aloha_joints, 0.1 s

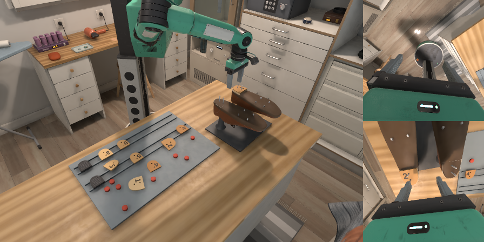R joints -29 123 19 110 -67 68 68, 504 -420 213, 2 -1 -100, -63 -78 0, 69. L joints 121 45 -89 119 -59 100 -104, 416 185 371, 0 0 -100, 0 -100 0, 110. Torso joints 634. Base. Camera 376 -1391 797, -9 75 -65, 99 12 0
[2.119, 0.790, -1.554, 2.077, -1.030, 1.741, -1.807, 1.00, -0.509, 2.144, 0.338, 1.913, -1.168, 1.192, 1.187, 0.62, 0.634, 0.000, 0.000, 0.000]

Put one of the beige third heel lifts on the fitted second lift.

[2.117, 0.790, -1.555, 2.075, -1.032, 1.740, -1.809, 1.00, -0.309, 2.003, 0.197, 1.999, -1.271, 1.282, 1.167, 0.62, 0.634, 0.000, 0.000, 0.000]
